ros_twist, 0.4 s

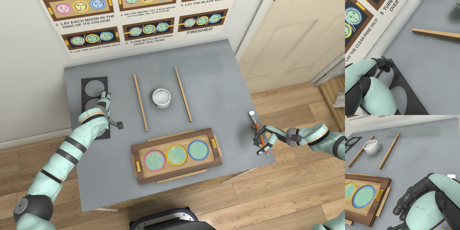R 369 -365 111, -25 80 -54, 92 3 -39, 20, tips 12 0 105, 17 33 95, 5 33 92. L 630 121 41, 2 0 -100, -98 19 -2, 81, tips 13 31 89, 18 -110 90, 3 -110 91. Base. Camera 227 26 980, 33 -14 -93, -24 -97 6

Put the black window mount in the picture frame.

right_twist: {linear: {x: 0.000, y: 0.000, z: 0.000}, angular: {x: 0.00, y: 0.00, z: 0.00}}
right_gripper: {position: 0.021}
right_thumb: {thumb_x: 0.000, thumb_y: 0.000, thumb_z: 0.000}
right_index: {index_x: 0.000, index_y: 0.000, index_z: 0.000}
right_middle: {middle_x: 0.000, middle_y: 0.000, middle_z: 0.000}
left_twist: {linear: {x: 0.036, y: -0.044, z: -0.075}, angular: {x: 0.00, y: 0.00, z: 0.00}}
left_gripper: {position: 0.081}
left_thumb: {thumb_x: 0.000, thumb_y: 0.000, thumb_z: 0.000}
left_index: {index_x: 0.000, index_y: 0.000, index_z: 0.000}
left_middle: {middle_x: 0.000, middle_y: 0.000, middle_z: 0.000}
cmd_vel: {linear: {x: 0.000, y: 0.000}, angular: {z: 0.000}}
